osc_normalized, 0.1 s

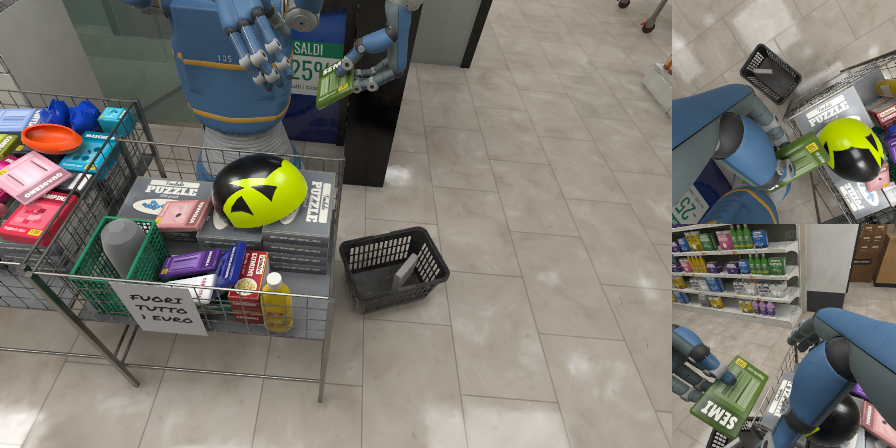R 634 315 1154, -10 58 -81, 99 13 -2, 154, tips 26 -30 189, 37 180 191, 7 180 192, -22 181 187. L 617 476 1093, 3 -80 -60, 2 -60 80, 12, tips 27 -54 198, 37 -93 200, 7 -93 199, -22 -92 193. Camera 1582 468 1644, -64 1 -77, -6 100 6

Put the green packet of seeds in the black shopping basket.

[0.005, -0.131, -0.011, -0.003, 0.005, 0.005, -1.00, 0.000, 0.000, 0.000, 0.000, 0.000, 0.000, 0.000, 0.000, 0.000, 0.000, 0.000, 0.000, -0.015, 0.147, -0.062, 0.069, -0.038, -0.081, 1.00, 0.000, 0.000, 0.000, 0.000, 0.000, 0.000, 0.000, 0.000, 0.000, 0.000, 0.000, 0.000]
